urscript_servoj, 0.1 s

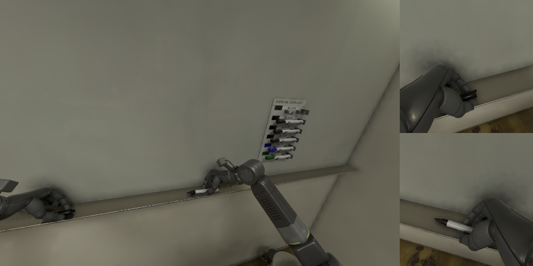R joints 60 36 -21 97 56 -79 42, 634 -207 814, 3 52 -85, 100 -8 -2, 9, tips 15 30 124, 15 64 125, 7 44 75, -10 41 66, -22 39 60. L joints 124 61 -119 91 108 -30 34, 640 274 814, 3 -52 -85, -100 -4 -2, 10, tips 16 -29 124, 15 -65 125, 6 -43 74, -10 -41 66, -22 -39 60. Torso joints 124. Base. Head -17 6. Camera 224 -27 1233, 89 -29 -35, -28 -96 8
servoj([1.0517, 0.6335, -0.3626, 1.6958, 0.9703, -1.3827, 0.7409]) # right
rq_move(230) # right
set_thumb([0.015, 0.030, 0.124]) # right
set_index([0.015, 0.064, 0.125]) # right
set_middle([0.007, 0.044, 0.075]) # right
set_ring([-0.010, 0.041, 0.066]) # right
set_little([-0.022, 0.039, 0.060]) # right
servoj([2.1682, 1.0584, -2.0810, 1.5833, 1.8767, -0.5247, 0.5945]) # left
rq_move(229) # left
set_thumb([0.016, -0.029, 0.124]) # left
set_index([0.015, -0.065, 0.125]) # left
set_middle([0.006, -0.043, 0.074]) # left
set_ring([-0.010, -0.041, 0.066]) # left
set_little([-0.022, -0.039, 0.060]) # left
set_torso([0.124])
set_base([0.000, 0.000, 0.0000])
set_head([-0.2996, 0.1010])

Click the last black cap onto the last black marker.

servoj([1.0520, 0.6326, -0.3633, 1.6955, 0.9701, -1.3833, 0.7413]) # right
rq_move(244) # right
set_thumb([0.015, 0.033, 0.124]) # right
set_index([0.016, 0.059, 0.125]) # right
set_middle([0.006, 0.044, 0.075]) # right
set_ring([-0.010, 0.041, 0.067]) # right
set_little([-0.021, 0.039, 0.060]) # right
servoj([2.1666, 1.0575, -2.0829, 1.5839, 1.8741, -0.5225, 0.5958]) # left
rq_move(245) # left
set_thumb([0.015, -0.033, 0.124]) # left
set_index([0.016, -0.060, 0.126]) # left
set_middle([0.006, -0.044, 0.074]) # left
set_little([-0.021, -0.039, 0.060]) # left
set_base([0.000, 0.000, -0.0003])
